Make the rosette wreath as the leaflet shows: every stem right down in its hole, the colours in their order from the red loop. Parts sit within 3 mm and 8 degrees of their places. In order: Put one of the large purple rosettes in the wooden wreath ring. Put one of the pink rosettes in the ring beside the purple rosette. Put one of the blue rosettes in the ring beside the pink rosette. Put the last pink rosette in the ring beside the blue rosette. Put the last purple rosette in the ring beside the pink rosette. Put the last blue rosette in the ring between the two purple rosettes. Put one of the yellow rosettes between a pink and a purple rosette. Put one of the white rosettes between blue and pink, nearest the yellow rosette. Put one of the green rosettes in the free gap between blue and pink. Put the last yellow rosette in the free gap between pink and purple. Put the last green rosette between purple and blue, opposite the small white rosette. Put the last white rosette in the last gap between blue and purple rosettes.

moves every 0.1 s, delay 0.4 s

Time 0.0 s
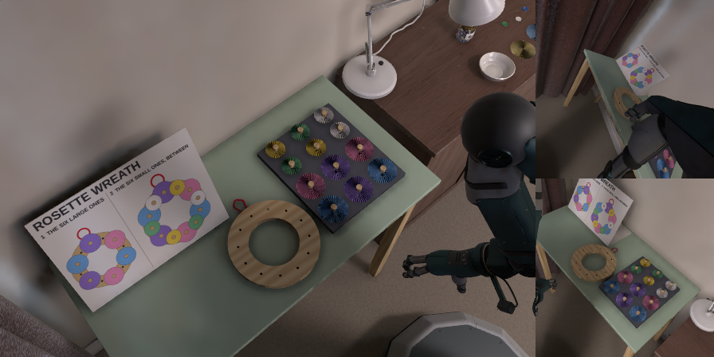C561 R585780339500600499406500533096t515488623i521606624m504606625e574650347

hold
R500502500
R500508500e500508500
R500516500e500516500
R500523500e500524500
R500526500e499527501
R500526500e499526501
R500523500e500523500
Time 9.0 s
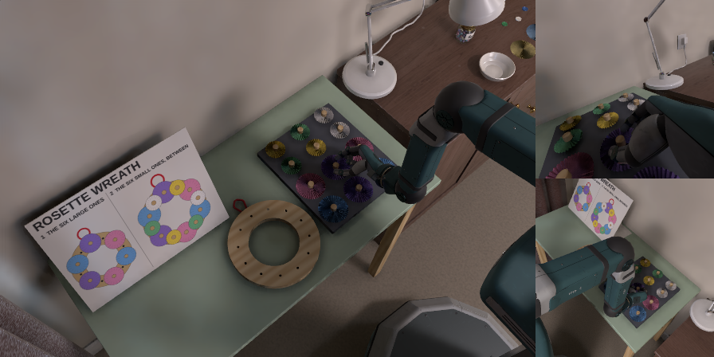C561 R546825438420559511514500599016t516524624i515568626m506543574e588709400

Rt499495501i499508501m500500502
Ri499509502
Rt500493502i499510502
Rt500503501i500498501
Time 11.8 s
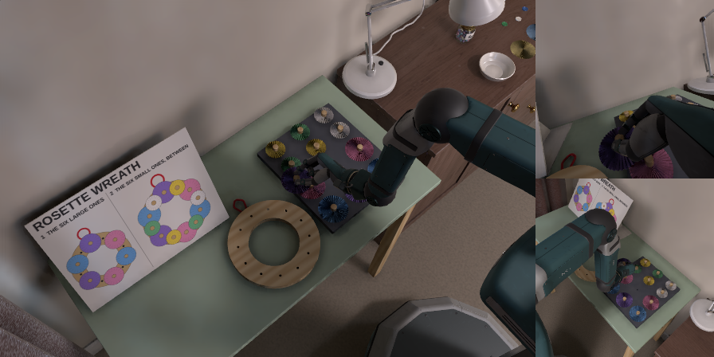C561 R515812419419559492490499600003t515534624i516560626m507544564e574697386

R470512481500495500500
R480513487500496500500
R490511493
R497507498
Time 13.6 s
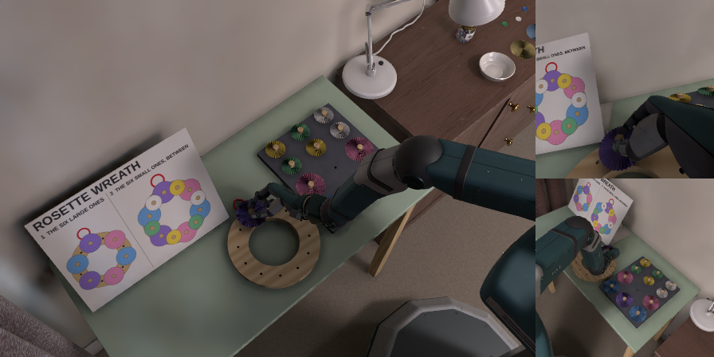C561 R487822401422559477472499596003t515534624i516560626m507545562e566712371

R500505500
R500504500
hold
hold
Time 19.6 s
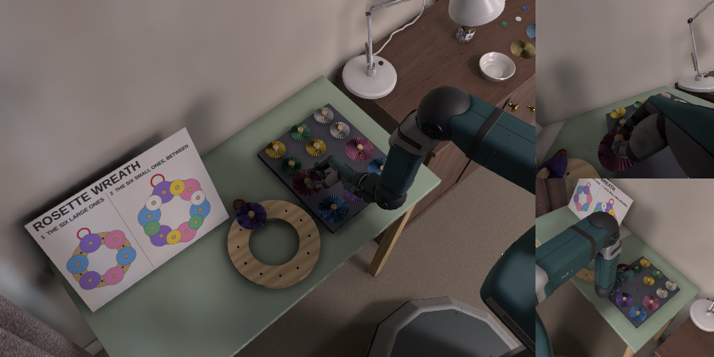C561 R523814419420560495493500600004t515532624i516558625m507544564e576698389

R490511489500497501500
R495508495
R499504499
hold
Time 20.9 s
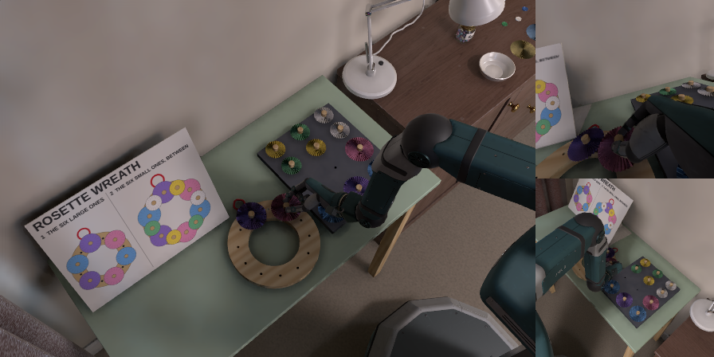C561 R510821405421559485481500598004t515532624i516558625m507545563e570705379

R501506500
R500505501
R500505500
R501506500
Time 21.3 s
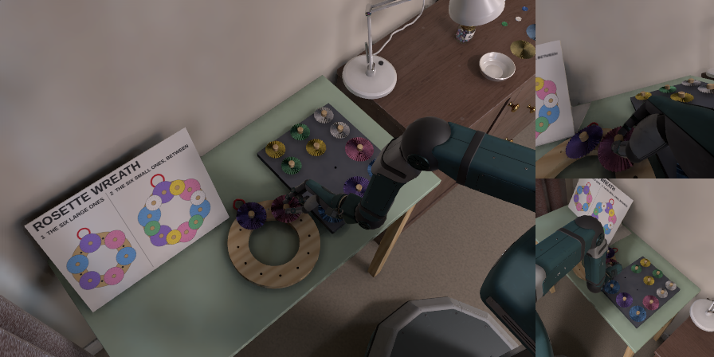C561 R510824405421559485481500598004t515532624i516558625m507545563e570708379

R501505500
hold
hold
Rt500509497i501491497
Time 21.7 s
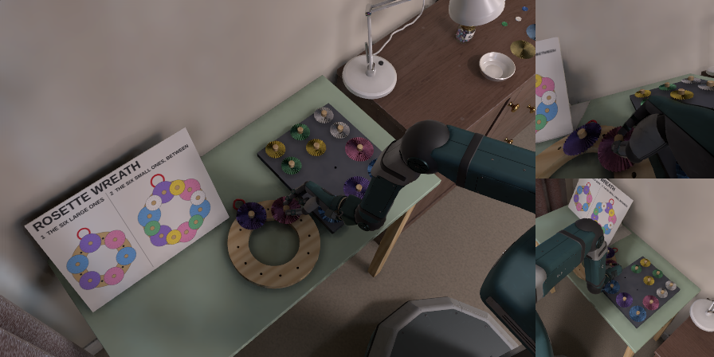C561 R510826405421559485481500598004t515532624i516558625m507545563e570710379

R500499500t500503499i500497499
R500496500t500499500i500501500
R500492500t500497500i500503500
R505486500t500495500i499505500
R511483499500501500500t500484500i499517499m500500502
R521482498500502499500t500488500i500515500m500499507
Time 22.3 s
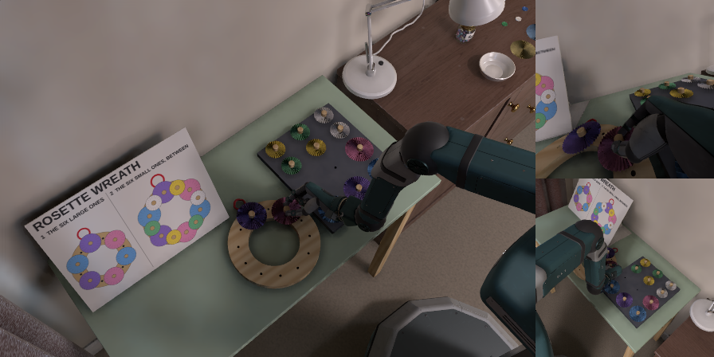C561 R510827405421559485481499598005t515532624i516559626m507545563e570711379

R531485497500502499500t500492500i500510500m500499505
R540491496500503499500t500499500m499500506
R546496495500504499500m499500505
R546500495500505499500m500500505
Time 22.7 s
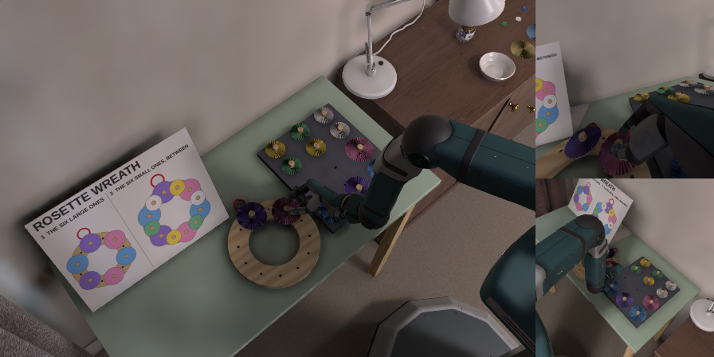C561 R513822405421559485482499598014t515526624i515565626m507545563e570706379

R543504495500505499500
R535507496500504499500
R525508497500503499500m500500501
R514508498
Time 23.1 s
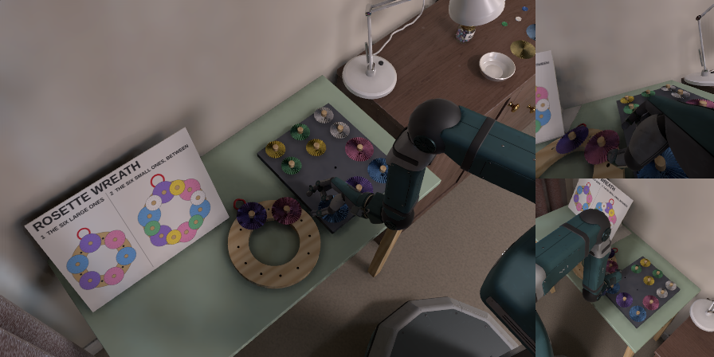C561 R528817404421561489486500599026t515518624i515575626m506544571e572700384

R506506500
R501503501
hold
hold
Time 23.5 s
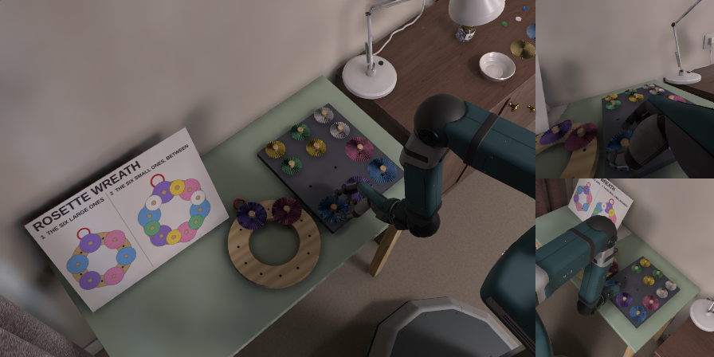C561 R543819402422562494492500600026t515518624i515575626m507544574e576703388

R498503503t500505500i500494500
R495506506500500500500
R494509508i500494500
R494510508500501500500t500504500i500495500
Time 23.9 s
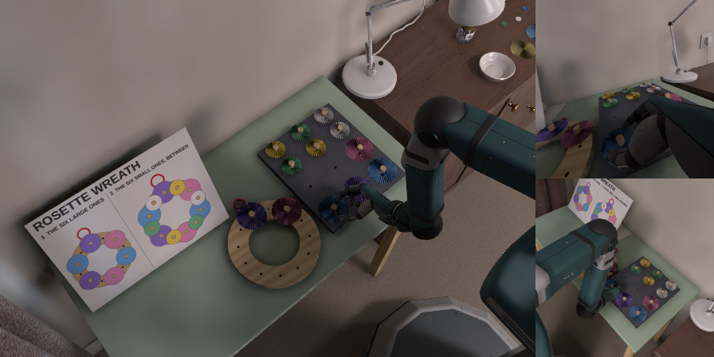C561 R545821402422562494493500600026t515518624i515575626m506544574e576705388

R496509505t500504500
R498507502t499500500
R500504501t500504499i501494499m500500499
Rt500501500i500500499m499500500
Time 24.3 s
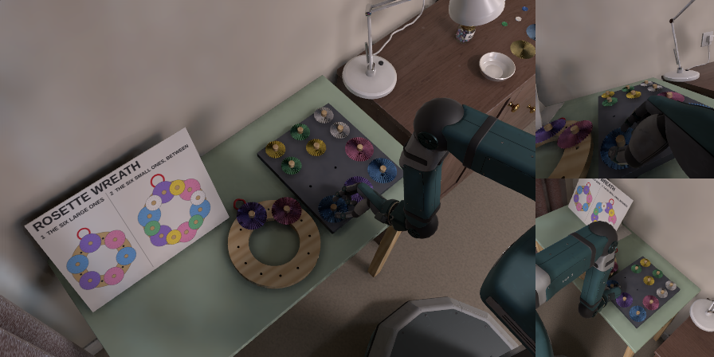C561 R543824405422562495493500600018t515523624i515569626m506544574e576706388

R500500501500500500500i500501500
hold
hold
Rm501500500
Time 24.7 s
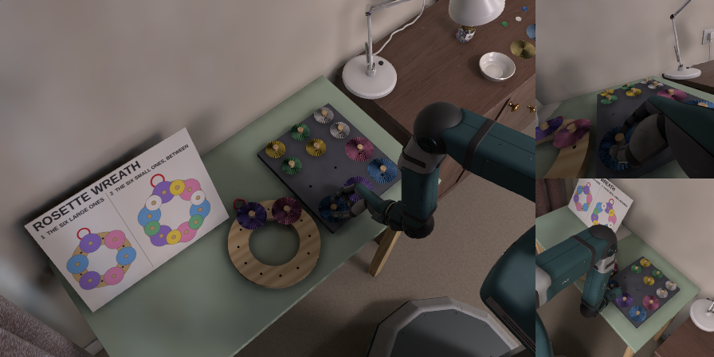C561 R542827406422562495493500600013t515526624i516565625m506544574e577709388

Rt500505500i500495500
hold
Ri500495500
Rt500504500i500494500
Rt500504500i500495500
Rt500504500
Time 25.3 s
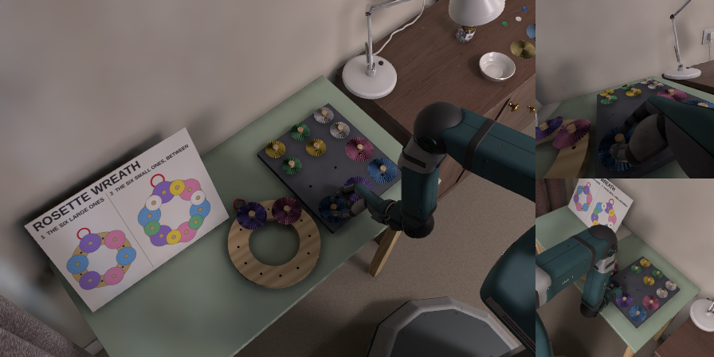C561 R542827406422562495493500600013t515527624i516566626m506544574e577709388

Rt500503499i501496498
Rt500508498i501491497m500500497
R500498500t501511496i502488495
R500494500t501512496i502489496m500500497
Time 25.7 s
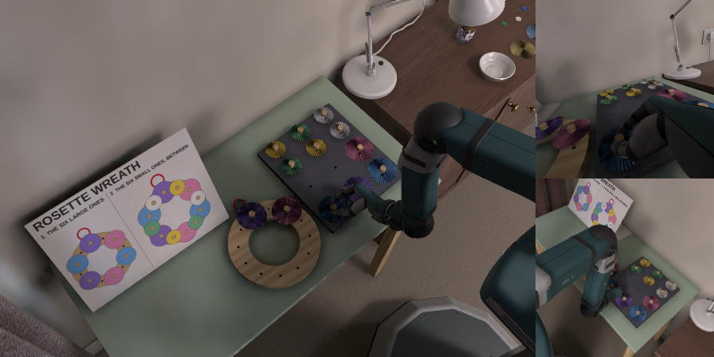C561 R542826406422562495493500600005t515532625i515560626m507544574e577709388

R500488500t501513496i502488496m500500497
R501483500m500500497
R499479498m500500497
R495478494500498500500
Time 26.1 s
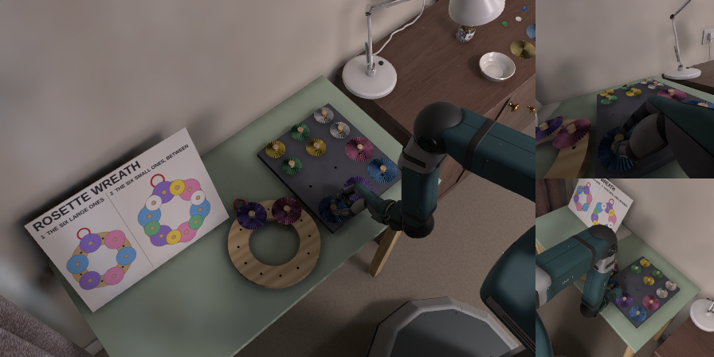C561 R542826406422562495493500600004t515532625i516559625m507544572e577709388

R488481487500496500500m500500497
R481487479500493500500
R475495473500491500500
R471504468500490500500m500500497
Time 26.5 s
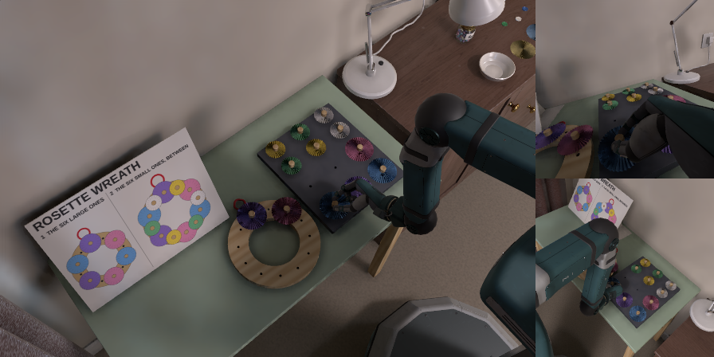C561 R542820406422562495493500600004t515532624i516559625m507544569e576702389

R473511470500491500500
R478514476500493501500
R486513484500495501500m500501498
R494510492
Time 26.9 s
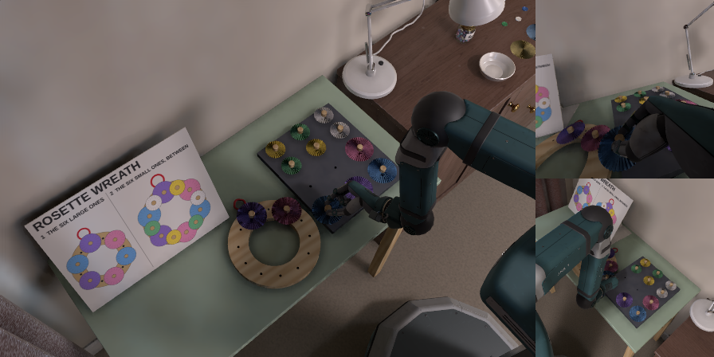C561 R535814398423562488485500599004t515532624i516559625m507544566e572696383

R498506497
hold
hold
hold
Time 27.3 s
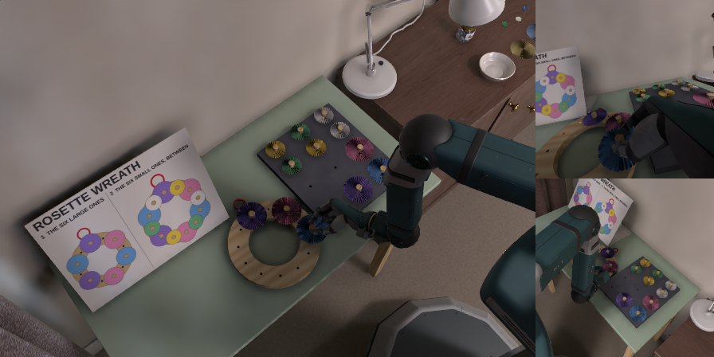C561 R526819388424562480474499597004t515532624i516559625m507544564e567702375

R500501500
R500503500
R500504500
R500505500
R500506500
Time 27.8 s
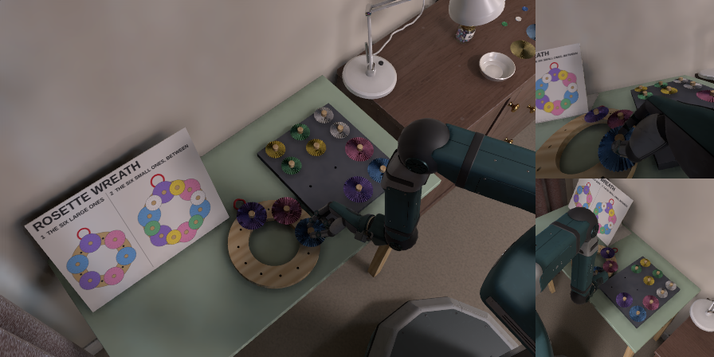C561 R525821387424562480474499596004t515532624i516559625m507545563e567703375

R500506500
R500505500
R500505500
R501506500
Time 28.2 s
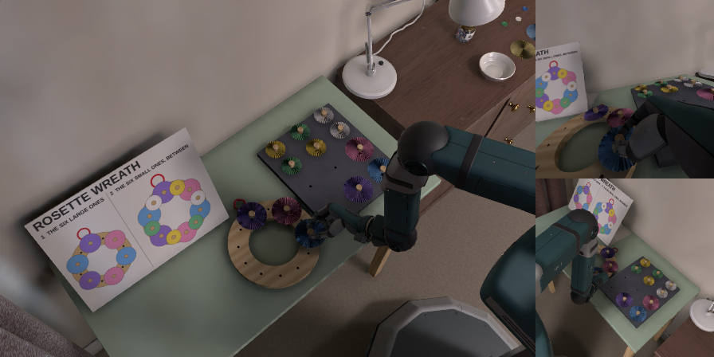C561 R525823387424562480474499596004t515532624i516559625m507545563e567705374

R501506500
R500506500
hold
hold
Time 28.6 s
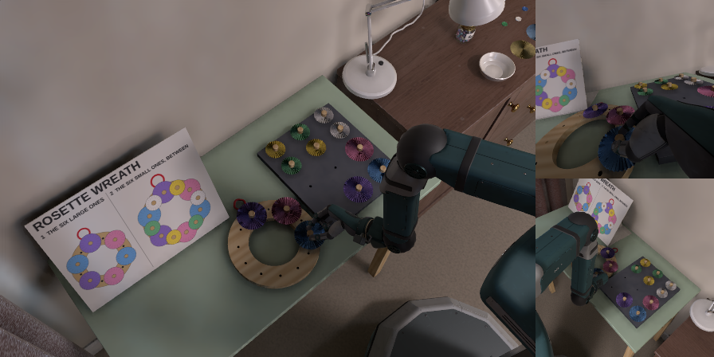C561 R525825387424562479473500596004t515532624i516559625m507545563e567707374

R500500500
hold
hold
hold
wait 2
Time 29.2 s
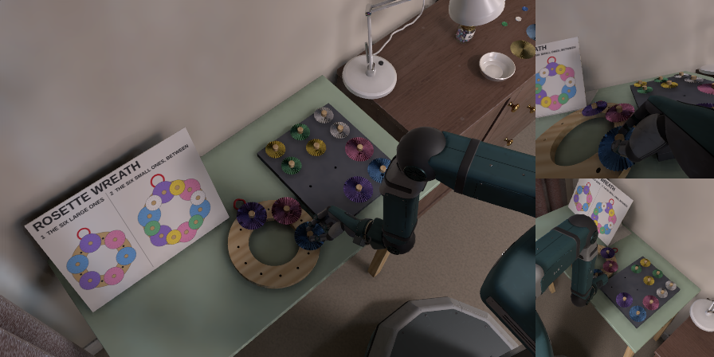C561 R525827387424562479473499596004t516533624i516559625m507545563e567709374

Rt500507498i501493498
R500498500t500501500i500499500
R500495500t500498500i500502500
R500492501t500496500i499504500
R503487505500501500500t500491500i499510500m500500502
R507483510500503500500t500485500i500516500m500499505
R513483519500505500500t500489500i500512500m500497506
R519486528500508500500t500494500m499500506
R525491537500511500500m499500506
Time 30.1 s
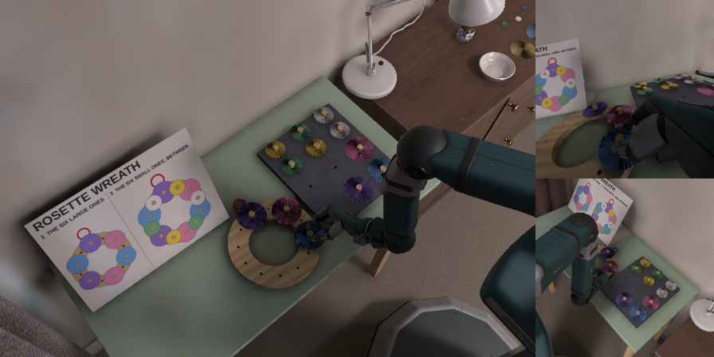C561 R525825387424562480474499596008t515531624i516561626m507545563e567707374

R529496543500512501500m499500505
R531499546500513501500
R531500547500513500500m500500502
R531500547500513500500
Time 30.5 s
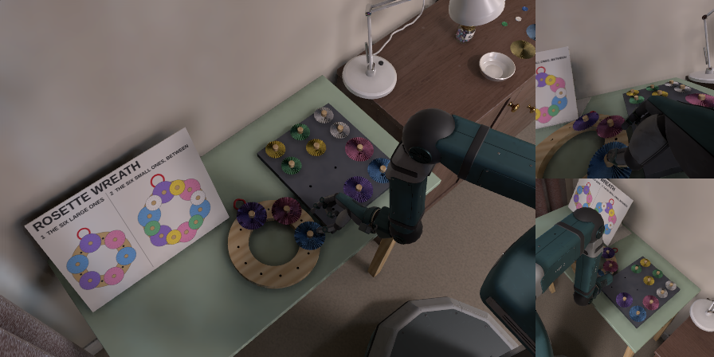C561 R530818394423562485481500598026t515518624i515575626m507543569e570701380

R532500546500513500500
R532500546500512500500
R531500547500512500500
R531502545500511500500
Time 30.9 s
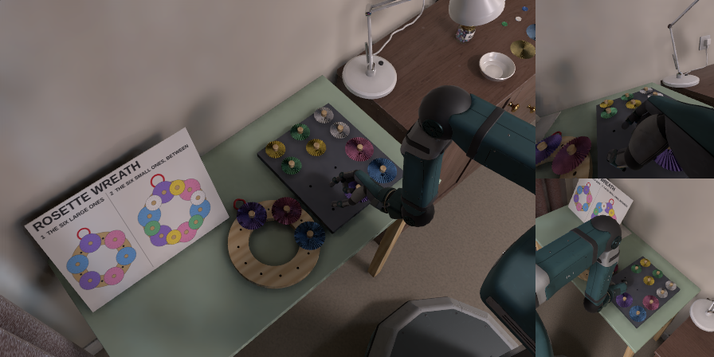C561 R542817413421561499498500600027t515518624i515576626m506543573e579700392

R529504542500510500500
R523506533500508500500
R517507524500506500500
R511507514
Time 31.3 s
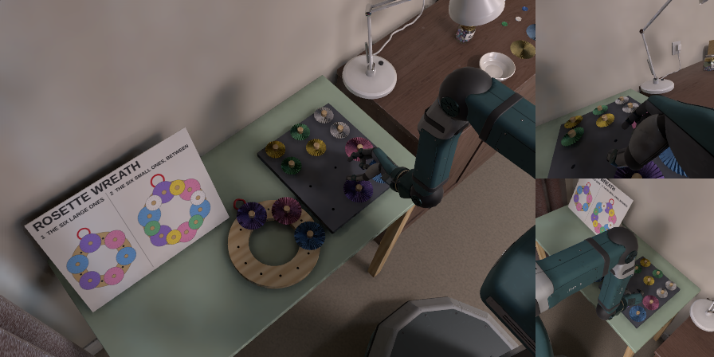C561 R554817433422561513516500599027t515518624i515576626m506544574e590700402

R506506506
hold
hold
hold
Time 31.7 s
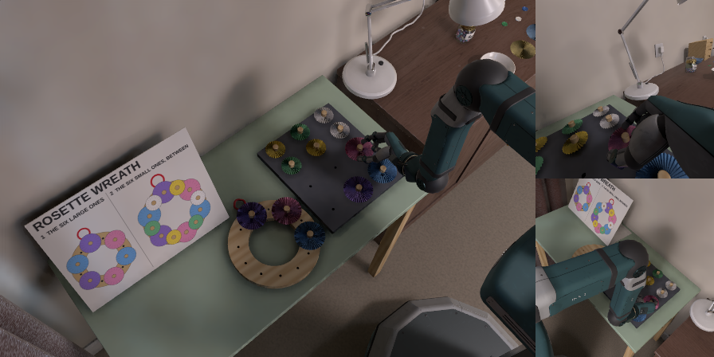C561 R564820447423561522527501596027t515518624i515576626m506544574e598702407

hold
R499503504500500500500t500505500i500494500
R497506508
R497508510t500505500i500494500
R498510510500501500500t500505500i500495500
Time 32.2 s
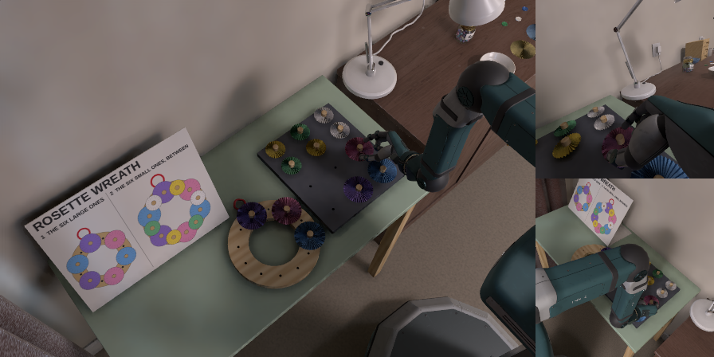C561 R565821448424561523529500596027t515518624i515576626m506544574e599703408

R499509507t500504500
R499507504t500503499i500495499
R500504501t500507498i501491498m500500498
Rt500501500i500499500m500500501
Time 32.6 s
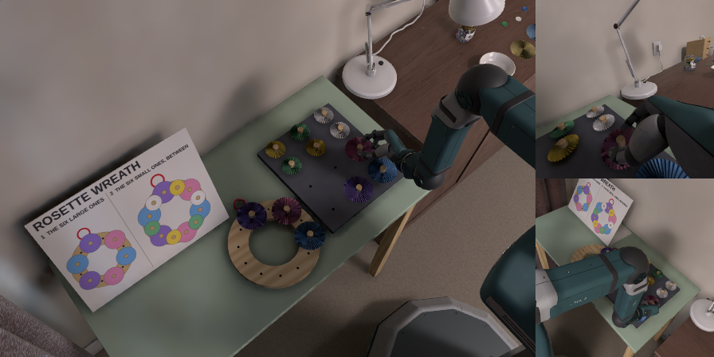C561 R564824451424561523529500596019t515523625i515570626m506544574e599706408

Rm500500501
Ri499504501
Rt500503500i500496500
Rt500505500
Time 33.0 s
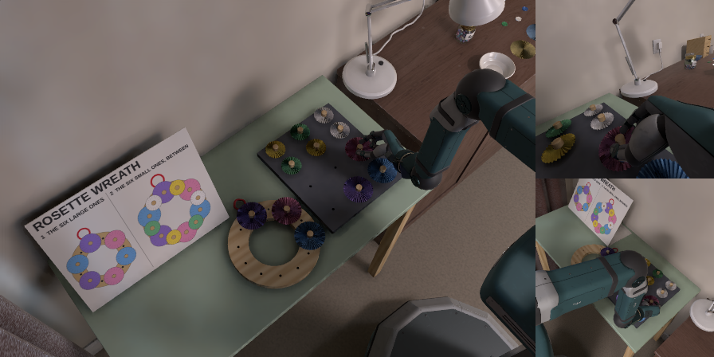C561 R564826453424561523529500596010t516528623i516563625m506544573e600709407

Rt500505500i500494500
Rt499504500i500495500
Rt499504500i500495500
Rt500502499i500497499
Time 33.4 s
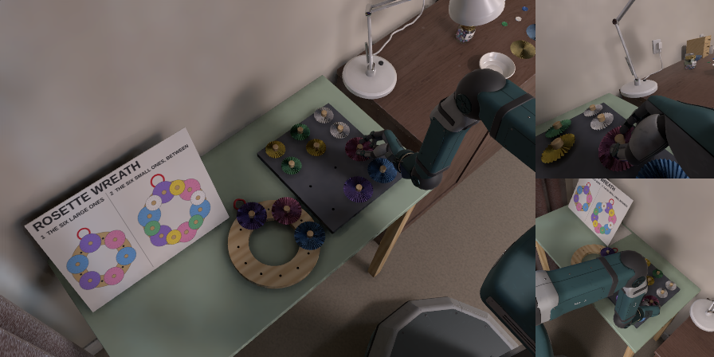C561 R564826453424561523529500596010t515528624i515564626m506543574e600709407

Rt501506498i501493497m500500498
Rt501510497i502489496m500500497
Rt501512496i502489496
Rm500500497
